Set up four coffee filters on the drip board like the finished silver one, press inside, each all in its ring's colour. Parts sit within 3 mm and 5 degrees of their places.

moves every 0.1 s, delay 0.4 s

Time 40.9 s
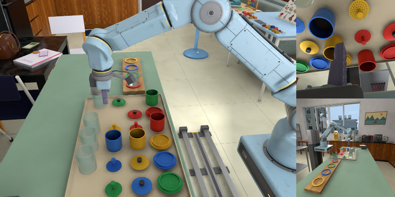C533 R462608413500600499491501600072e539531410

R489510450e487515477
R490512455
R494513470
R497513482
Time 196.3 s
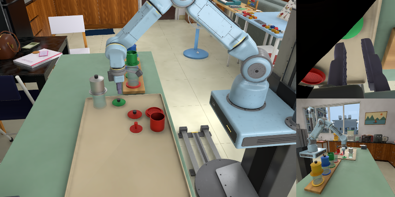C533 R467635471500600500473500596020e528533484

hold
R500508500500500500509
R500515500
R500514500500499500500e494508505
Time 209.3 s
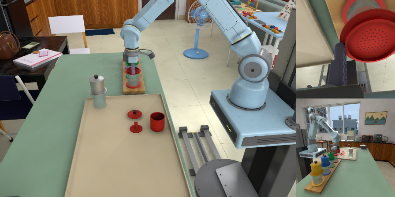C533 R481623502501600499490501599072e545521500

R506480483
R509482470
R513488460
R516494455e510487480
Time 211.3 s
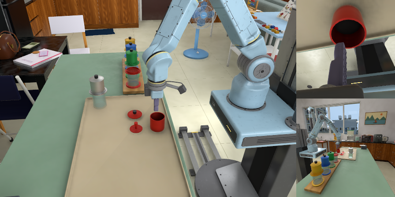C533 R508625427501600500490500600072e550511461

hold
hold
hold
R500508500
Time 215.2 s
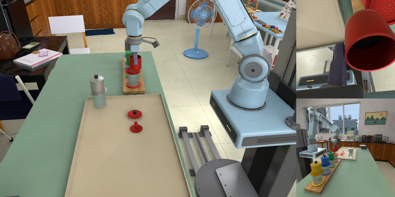C533 R484606494500600500490500599057e554512493

R501501500
R500500500
hold
R500501500
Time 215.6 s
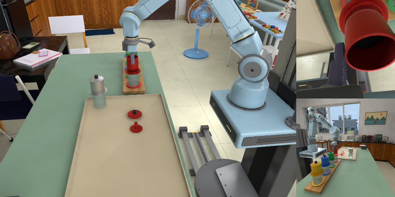C533 R480610503500600500490500599057e550516498

R500505500
R500508500
R500509500
R500507500
hold
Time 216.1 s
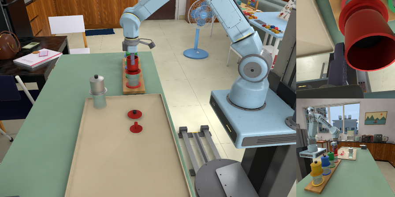C533 R481611503500600500490500599057e550516498

hold
R500500500500500500515
hold
hold
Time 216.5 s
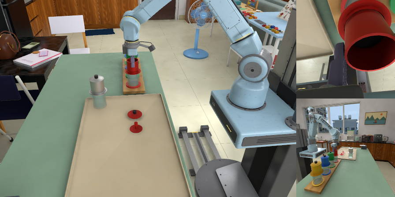C533 R481614503500600500490500600057e548518499

hold
R500499500
R500491499
R500481498e509493499
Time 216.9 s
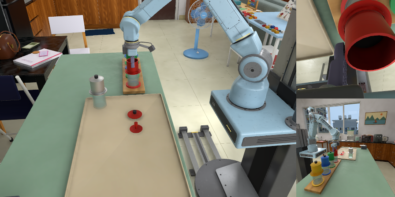C533 R481614503500600500490500600066e548518499

R501471495
R501466491
R502470479
R503483468
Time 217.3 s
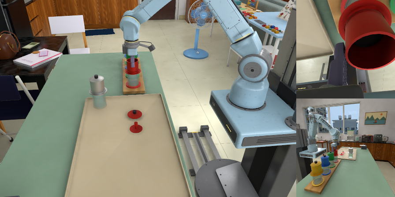C533 R480613503500600500490500599072e549517498

R503495458500500500500
R503505453
R504513452
R504517452
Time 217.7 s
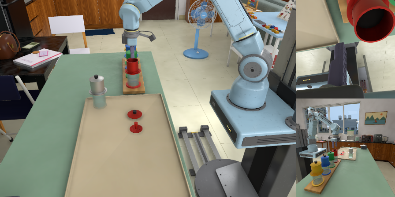C533 R481600498500600500490500600072e554512495

R504520453
R503522454
R503523455e486508484
R504524456e485509484
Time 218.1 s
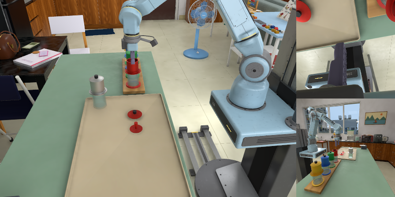C533 R483601479500600500490500600072e554510486

R504525455
R504526455
R503526456
R503526459
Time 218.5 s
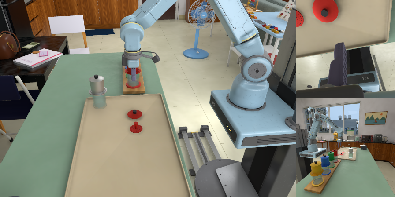C533 R485610459500600500490500600072e549512478

R503527462
R503526468
R502522480
R501517490
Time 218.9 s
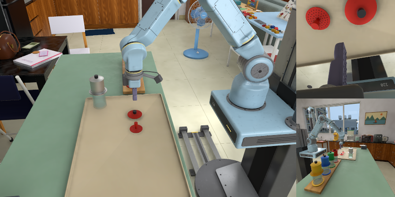C533 R487622439500600500490500600072e541517468

R500509496
hold
R500500500
hold
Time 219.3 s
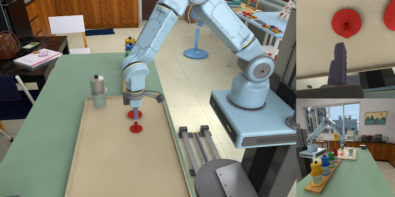C533 R488634425500600501490499600072e534525458

R500501500500500500460
R500508500500500500460
R500515500500500500460
R500514500500500500470
R500508500
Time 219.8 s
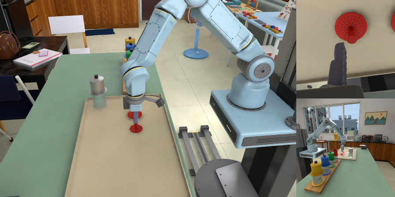C533 R488635425500600501490500600072e534525458

hold
hold
R500500500
hold
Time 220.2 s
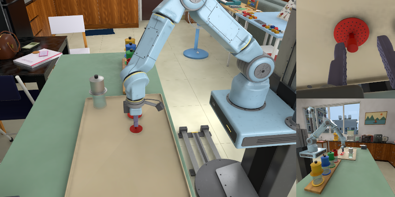C533 R488640425500600500490500600031e532528457

R500500500500500500472
hold
hold
hold
hold
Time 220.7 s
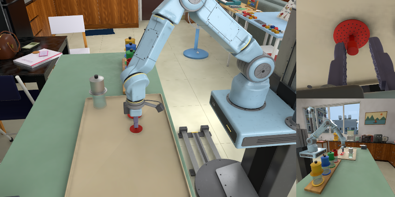C533 R488641425500600501490500600028e531528457

hold
R500499500
R500491503
R499481508
